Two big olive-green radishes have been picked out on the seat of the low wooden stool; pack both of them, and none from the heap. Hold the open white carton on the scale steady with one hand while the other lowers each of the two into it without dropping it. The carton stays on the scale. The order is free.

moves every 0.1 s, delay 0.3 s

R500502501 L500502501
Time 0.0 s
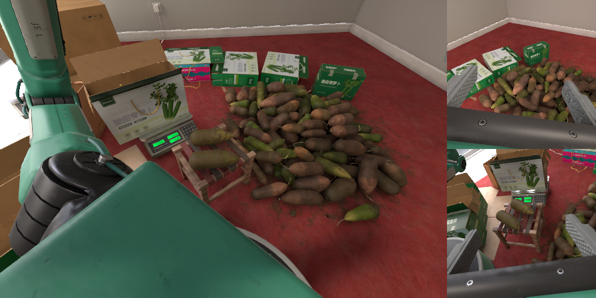C550 R594535325423540549557510582110e637585239 L473505373568523570565525428110e388572347

hold
L501502502500500501500
R500501501 L503503504501500502500
L506504505501500504500
L509506507502501506500e492484495
L510506508503501507500e492483495
L510508511503500508500e490480493
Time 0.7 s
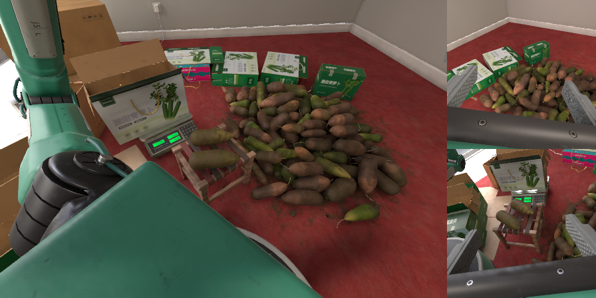C550 R594535325423540550557509582110e637585239 L474505373568523570565526429110e387571347

L510510512503500509500
L509513515503500510500
L507517518503499511500
L504520521504499512500
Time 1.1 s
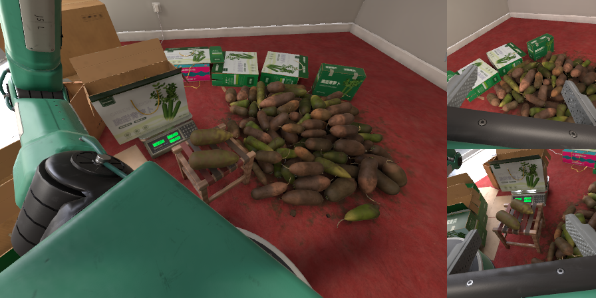C550 R594535325423540549557510582110e637585239 L478507377565527570561536429110e384565345

L500524524503498513500e484472481
L494528527502497513500e480469475
L485528527502497513500e479468469
L477532529502497513500e481473468
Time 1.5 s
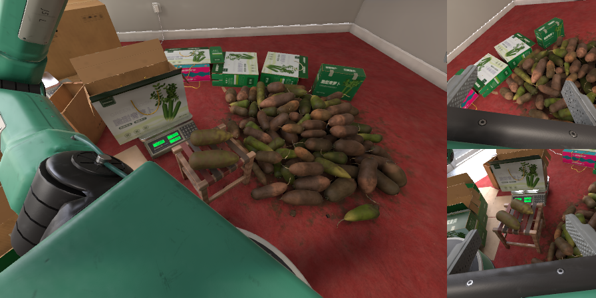C550 R594535325423539550557509582110e637585239 L481513384560534573555549432110e378556340

L470537530501496513500e484478469
L462539530501494513500e485480468
L454539528500494512500e485481465
L446540525499493512500e486482463
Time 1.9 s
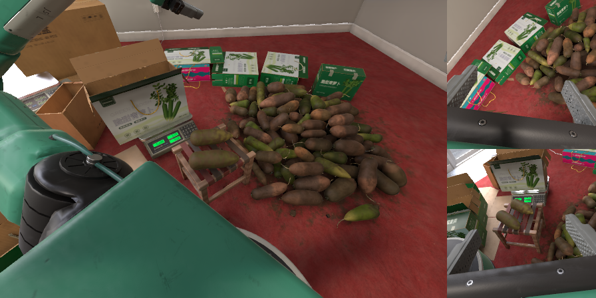C550 R594535325423539549557509582110e637585239 L476524395549542576547561436110e370543327

L439542520498493511500e487484460
L433542515498493510500e488487458
L430542510498492508500e489490458
L427542504497492507500e491492458
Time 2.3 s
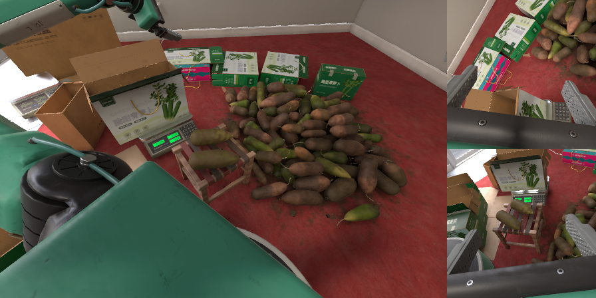C550 R594535325423539549557509582110e637585239 L460538406536549580541569440110e364535312

L428542497497492507500e492494458
L429541491497492506500e494496459
L433540487497493505500e496498461
L438539483496493504500e497499463
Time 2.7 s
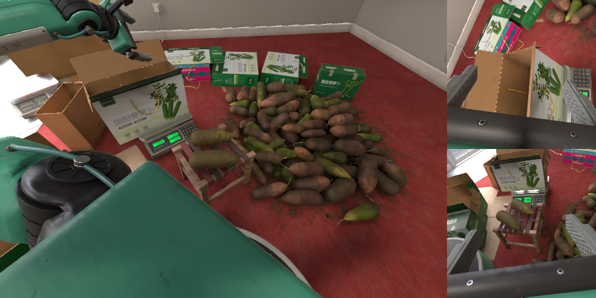C550 R595535325423539549557509582110e637585239 L431556411520554581538572442110e359530294

L443537480496493503500e498500465
L450534479497494502500e499500467
L456531479497495501500e500501471
L464527480497496501500e501501475
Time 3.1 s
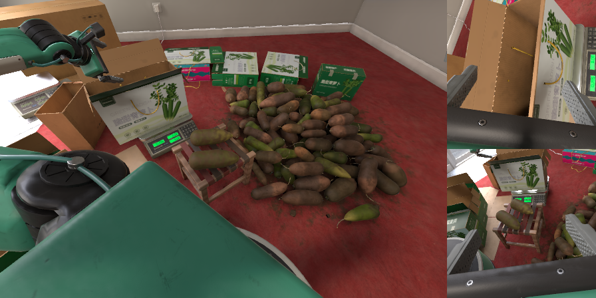C550 R595535325423540549557510582110e637585239 L398574405506559580538573443110e357530278

L471523482498496501500
L479518486498497501500
L485513490
L493508495
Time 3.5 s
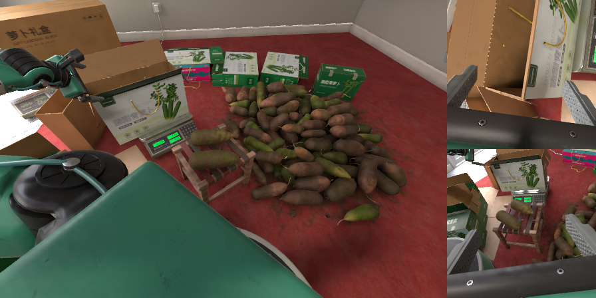C550 R595535325423540549557509582110e638585239 L379587396498562578541572444110e357531266

hold
hold
hold
hold
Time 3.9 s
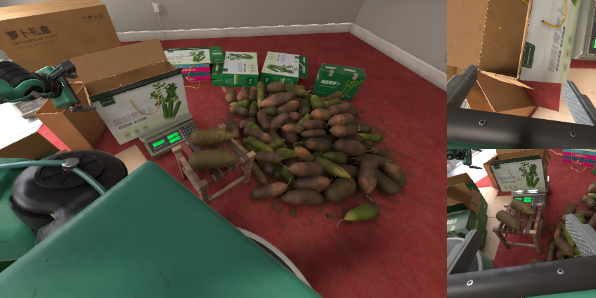C550 R595535325423540549557509582110e638585239 L372591391496563577542571444110e357531262

hold
L500504502
hold
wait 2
L499506505500499500460
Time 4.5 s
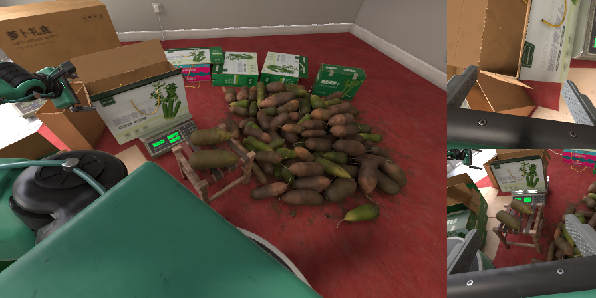C550 R595535325423540549557509582110e637585239 L372592391496564577542571443110e357531262

L499510510500499500460
L498514515500500500460
L497516518500500501461
L497519521
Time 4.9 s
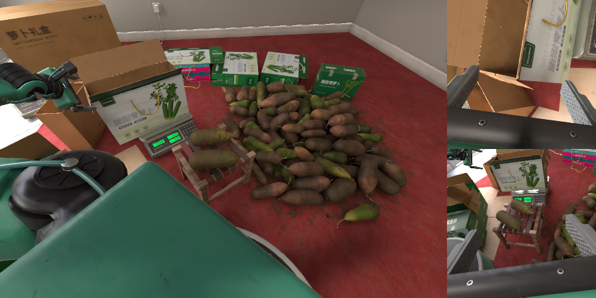C550 R595535325423540549557509582110e637585239 L372593392495563577542571444096e357532263

L497521523501500500500
L497519522
L498517518
L499513514500500501500
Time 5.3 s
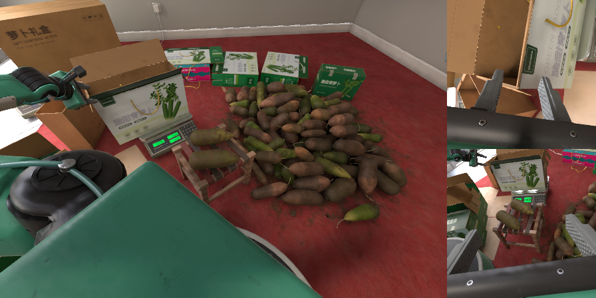C550 R595535325423540549557509582110e637585239 L371600400495563577541572444046e355536271

L499510510
L498506505
hold
L500502501
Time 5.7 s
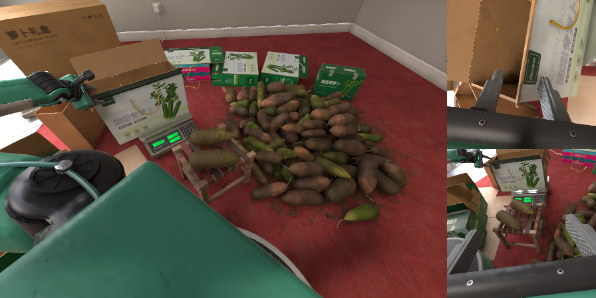C550 R595535325423540549557509582110e638585239 L370605407495563578541572444046e355541279

hold
L500502501500500500460
L500502500500500500460
L500502500500500500460
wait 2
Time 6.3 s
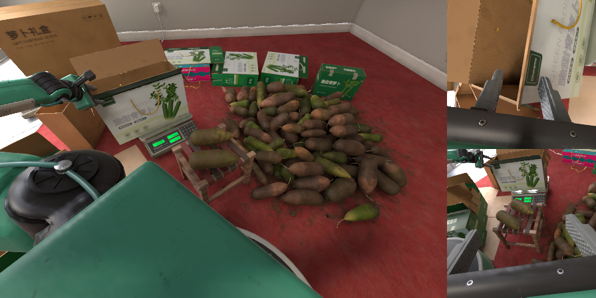C550 R595535325423540549557509582110e638585239 L370606408495563578541573445040e355542280

hold
hold
hold
L508501500500498500500
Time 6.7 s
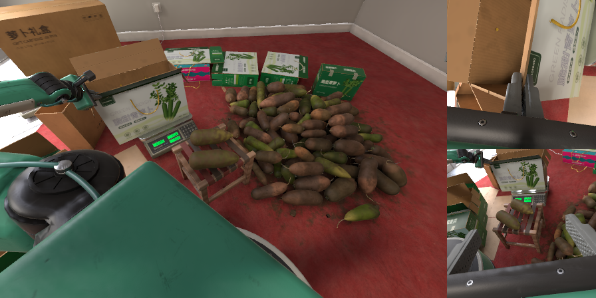C550 R595535325423540549557509582110e638585239 L370606408495562578541573445002e355542280

L517499500500495500500
L526499499500493500500
L532499499500493499500
L537500498501492499500e500520512
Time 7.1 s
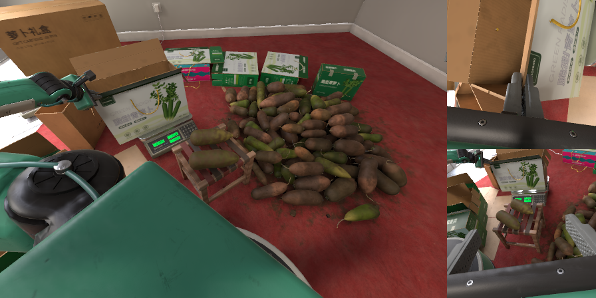C550 R595535325423540549557509582110e638585239 L371606408493563578542573445002e354543280

L541501498501491499500
L542501499501490499500
L544502500501490499500
L543502501501491499500
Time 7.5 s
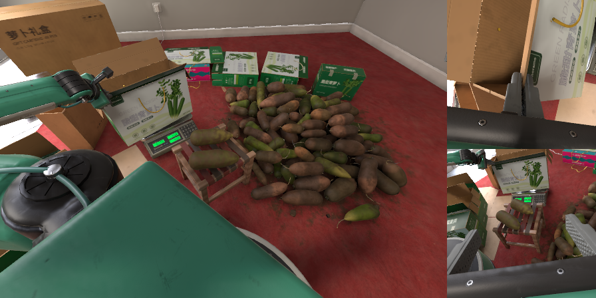C550 R595535325423540549557509582110e637585239 L384605407482563576548573451002e354551284

L543502502501491499500
L543501503501491499500
L543502504501490499500
L543502504501490499500
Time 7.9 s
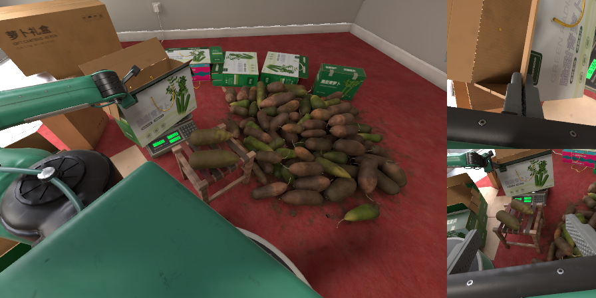C550 R595535325423540549557509582110e638585239 L402605406469562572556573461002e357555300

L542502505501491499500
L542502506501491499500
L542502507501490499500
L537502507501492500500
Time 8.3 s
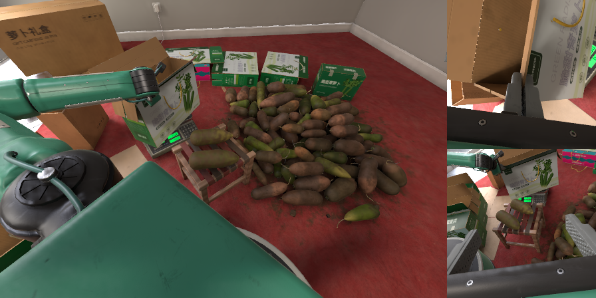C550 R595535325423540549557509582110e637585239 L420605407457562565562573471002e366556323

L532503506501494500500
L523504505501496499500
L516503504502498499500
L509502503
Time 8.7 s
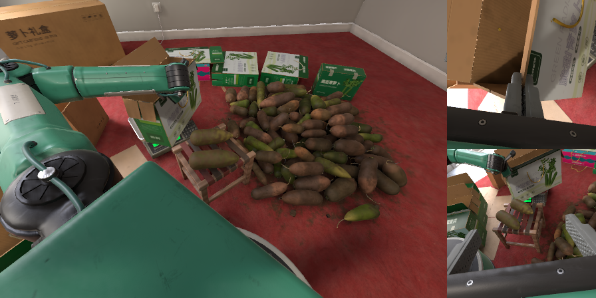C550 R594535325423540549557510582110e637585239 L437605409447563558566573481002e382558343

L504502502502500500500
hold
hold
hold
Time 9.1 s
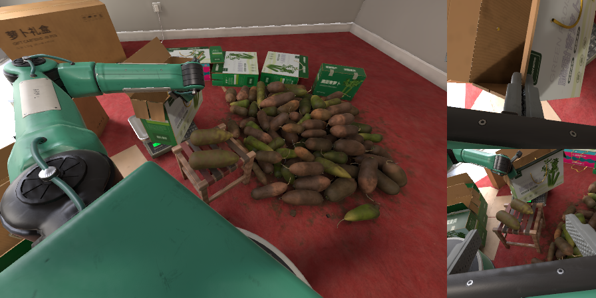C550 R594535325423540549557509582110e637585239 L445605411445563555567572485002e389558349

hold
hold
hold
L500501501500499500538
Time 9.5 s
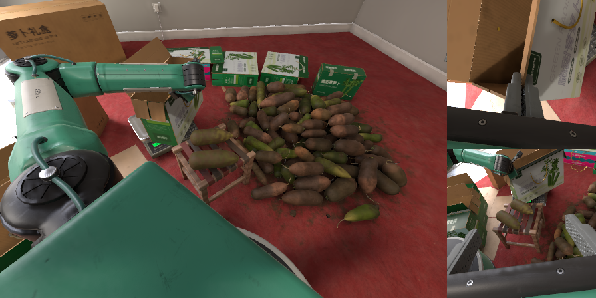C550 R594535325423540549557509582110e637585239 L445606411445562555567573485002e389558350

hold
hold
hold
hold
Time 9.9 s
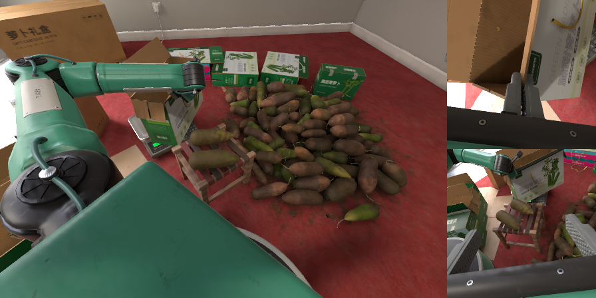C550 R594535325423540549557509582110e637585239 L445605411444563555567573485012e389558350

hold
L501501499e500496501
L507498497
L512494495
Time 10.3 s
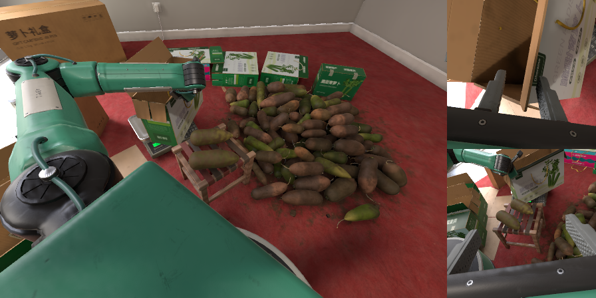C550 R594535325423540549557509582110e637585239 L445605411444562555567573486040e389558350

L514493494
L512493495
L507497497
L502501499500500500500
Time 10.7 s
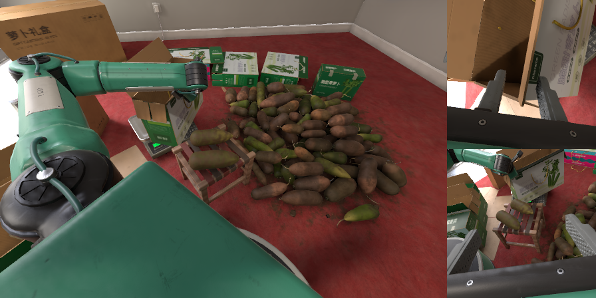C550 R594535325423540549557509582110e637586239 L448604410444562555567573486040e391558351

hold
hold
hold
L502506501500501500500
